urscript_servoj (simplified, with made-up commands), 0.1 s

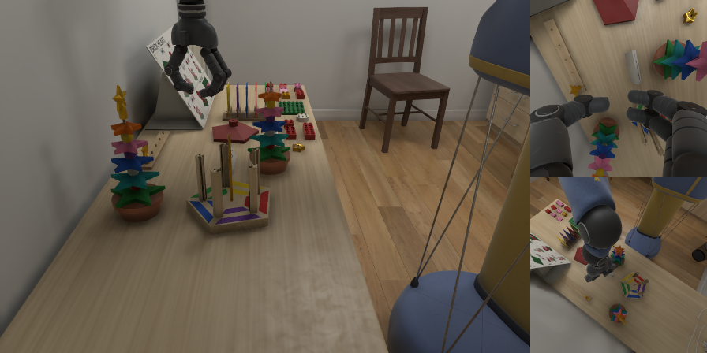R joints 111 33 -126 92 -65 16 2, 847 -249 945, 1 0 -100, -82 57 0, 25, tips 0 -25 158, 15 22 159, -15 23 160. Torso joints 706. Camera 915 713 1245, -21 -85 -49, -97 24 0
servoj([1.9312, 0.5681, -2.1918, 1.6019, -1.1356, 0.2806, 0.0340])
rq_move(213)
set_thumb([0.000, -0.025, 0.158])
set_index([0.015, 0.022, 0.159])
set_middle([-0.015, 0.023, 0.160])
set_torso([0.706])

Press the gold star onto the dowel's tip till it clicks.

servoj([1.8649, 0.5382, -2.1765, 1.4579, -1.1350, 0.2832, -0.1811])
rq_move(217)
set_thumb([0.000, -0.024, 0.158])
set_index([0.015, 0.022, 0.160])
set_middle([-0.015, 0.022, 0.160])
